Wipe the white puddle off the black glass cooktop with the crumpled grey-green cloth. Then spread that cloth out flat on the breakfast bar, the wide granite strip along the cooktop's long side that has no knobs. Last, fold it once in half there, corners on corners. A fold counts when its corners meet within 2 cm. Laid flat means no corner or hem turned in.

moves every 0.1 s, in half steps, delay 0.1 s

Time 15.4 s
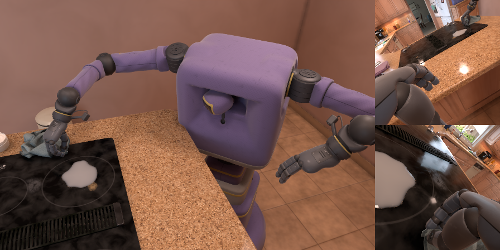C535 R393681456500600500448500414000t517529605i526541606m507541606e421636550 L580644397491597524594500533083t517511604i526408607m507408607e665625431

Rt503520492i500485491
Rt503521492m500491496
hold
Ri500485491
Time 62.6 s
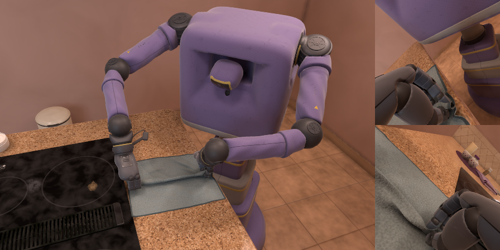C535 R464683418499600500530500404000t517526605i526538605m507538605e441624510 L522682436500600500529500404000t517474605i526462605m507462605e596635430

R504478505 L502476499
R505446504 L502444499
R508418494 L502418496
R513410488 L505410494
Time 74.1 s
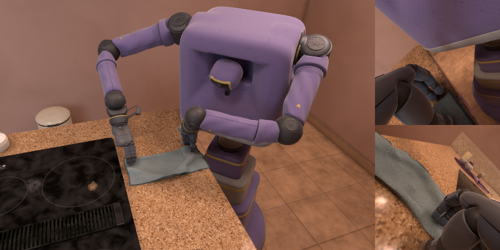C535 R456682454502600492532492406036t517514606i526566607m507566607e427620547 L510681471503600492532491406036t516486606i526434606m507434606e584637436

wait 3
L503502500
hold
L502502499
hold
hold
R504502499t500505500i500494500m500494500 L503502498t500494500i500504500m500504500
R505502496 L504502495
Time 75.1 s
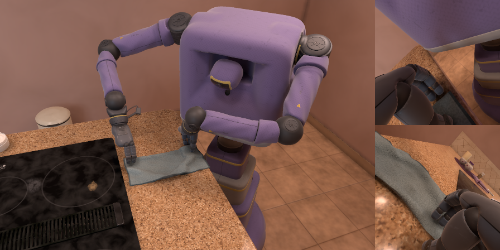C535 R456682454502600492532492406036t517514605i526566607m507566607e427620547 L510681471503600492532492406036t516486606i526434606m507434606e584637436

R505502494 L505502494i500504500m500504500
R507502492t500506500i500494500m500494500 L506502491t500495500i500504500m500504500
R507502492i500494500m500494500 L506502491i500504500m500504500
R505502494t500501500i500494500m500494500 L507502490t500496500i500504500m500504500
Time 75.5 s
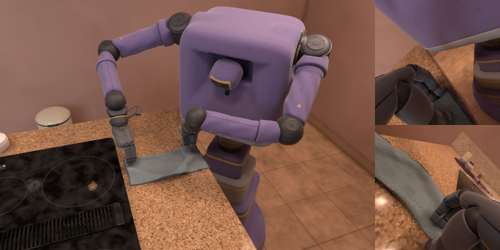C535 R456682453502600492532492406029t517515606i526559607m507559607e427621546 L510681470503600493532492406026t517480606i526438606m507438606e585637436

R505502494i500494500m500494500 L507502490t500496500i500504500m500504500
R507502492i500494500m500494500 L506502491i500504500m500504500
R507502492i500494500m500494500 L506502491t500497500i500504501m500504501
R505502494i500494500m500494500 L506502491t500496500i500504501m500504501
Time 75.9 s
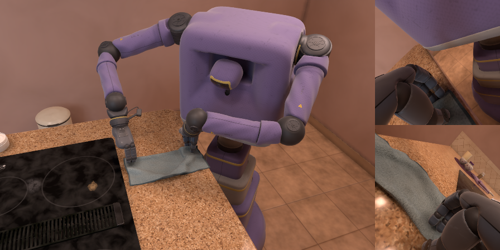C535 R457682451502600492532492406023t516513606i526552607m507552607e427621545 L511681468503600493532492406017t517475606i526442606m507442606e586637435

R505502494i500494500m500494500 L506504491t500496500i500504500m500504500
R505502494t501511499i500497498m500498499 L506504491497500500500t500496500i500505500m500505500
Rt501520497i500492496m500496498 Lt500496500i500505500m500505500
Rt502527494i500488493m500494497 Lt500496500i500505500m500505500
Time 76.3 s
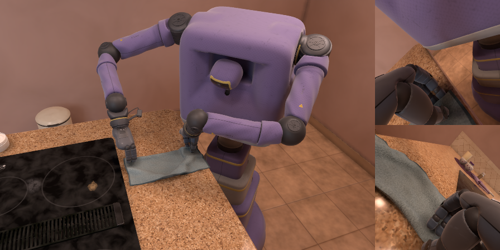C535 R457682450502600492532492406016t516514606i526545607m507545607e427622543 L511681467503600492532492406009t517471606i526447606m507447606e586637435

Rt502524493i500487493m500493497 Lt500496500i500505500m500505500
Rt502516494i500488494m500495498 Lt500495500i500505500m500505500
Rt502516494m500494498 Lt500495500i500505500m500505500
Ri500488494 Lt500494500i500505500m500505500
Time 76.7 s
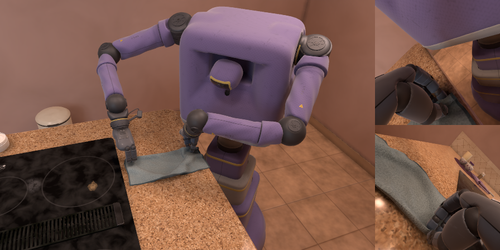C535 R457683450503600492532491406000t517529604i526541605m507541605e428622543 L511681466503600492532492406000t517468606i526452607m507452607e586637435

Rt502517494i500487494m500493498 Li500506500m500506500
Ri500487493 Lt500498499i500507499m500507499
Rt502519493m500493497 Lt500488496i500507497m500505498
Rt502520493i500486492m500492497 L505504496t501478492i500513493m500508496
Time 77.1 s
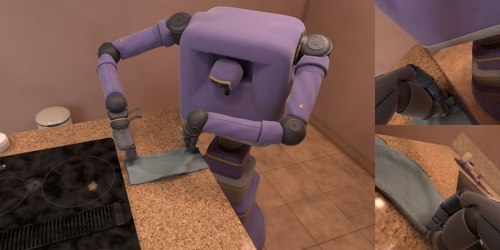C535 R457682450503600492532491406000t517528604i526540605m507540605e428622543 L511681467503600492532492406000t517468607i526455608m507455608e586636435

Lt503470488i500516490m500510494
hold
Rt502521492 Li500517490
hold
Rt502522492
R503494500 L504498499
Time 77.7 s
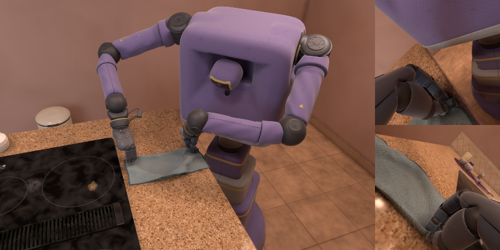C535 R457682450503600492532491406000t517528605i526539606m507539606e427622543 L511681466503600492532491406000t517467607i526455608m507455608e586636435

R502486499 L504490499
R503476498 L505480496
R505468496 L504470495
R508458487 L505460489
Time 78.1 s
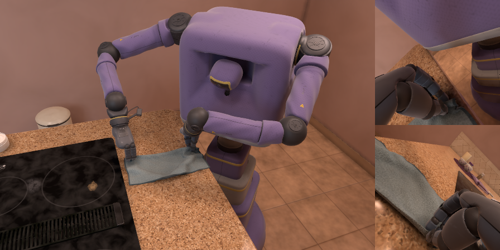C535 R457679449503600492532491406000t517529605i526540606m507540606e427621543 L511679465503600491532491406000t517466607i526455608m507455608e586636434

R513446473 L507448480
R517438463 L510438470
R519436454 L511438465
R521438450 L512440462
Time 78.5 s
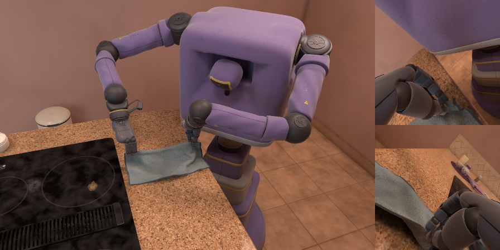C535 R459668443502600492532491406000t517529605i526540606m507540606e427619539 L513667460503600491532491406000t517466607i526455608m507455608e587631431

R521440447 L514442458
R521442447497500500500 L517444453503500500500
R523446443494500499500 L520448446506500501500
R524450441493500498500 L524450441507500502500
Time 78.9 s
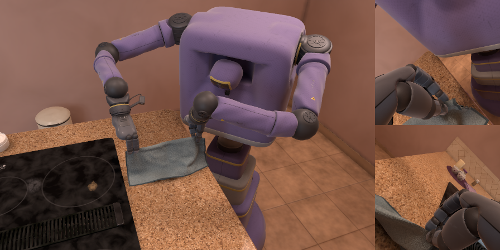C535 R463656431503600491532490406000t517529605i526540606m507540606e429616528 L515656451503600493532492406000t517466607i526455608m507455608e589625427

R524452441492500499500 L524452438507500502500
R524454441492500499500e521484445 L524456438507500502500
R524458438492500499500 L526458437507500502500
R524464435494500499500 L526464434504500502500e512472489
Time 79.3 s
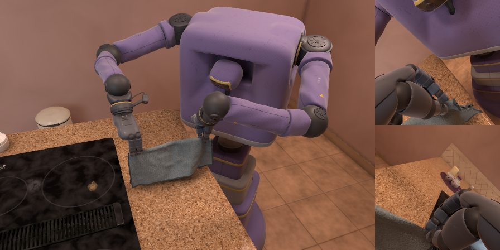C535 R468647417504599485532485406000t517529605i526540606m507540606e433614517 L520646437501600498532498405000t517466607i526455608m507455608e593620424

R528474433 L526474431e510470490
R526482437 L526484437
R521490447 L523490446500500500500
R514492465 L514492465
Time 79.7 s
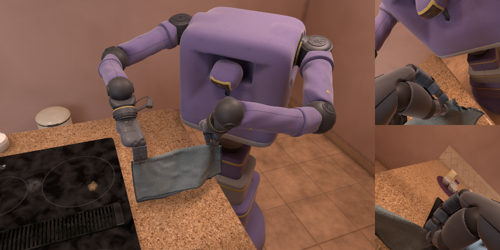C535 R473642403505599484532483407000t517529605i526540606m507540606e441611504 L525642422500600500532500405000t517466607i526455608m507455608e596614422

R508496487
L501496502
hold
hold
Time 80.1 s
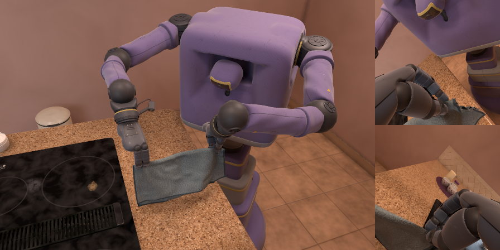C535 R474642400505599484532483407000t517529605i526540606m507540606e445610499 L526641419500600500532500405000t517466607i526455608m507455608e596613421

hold
hold
L500500503
hold
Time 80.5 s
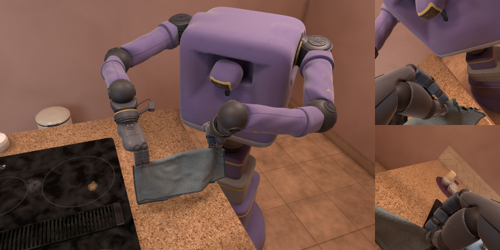C535 R474642400505599484532483407000t517529605i526540606m507540606e445610499 L526641419500600500532500405000t517466607i526455608m507455608e596613421

hold
hold
hold
hold
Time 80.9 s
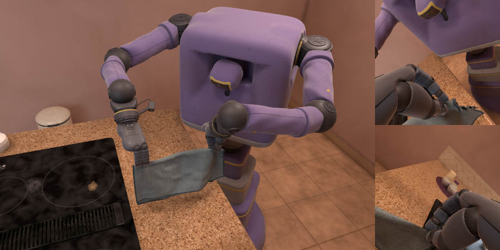C535 R474642400505599484532483407000t517529605i526540606m507540606e445610499 L526641419500600500532500405000t517466607i526455608m507455608e596613422

hold
hold
hold
hold
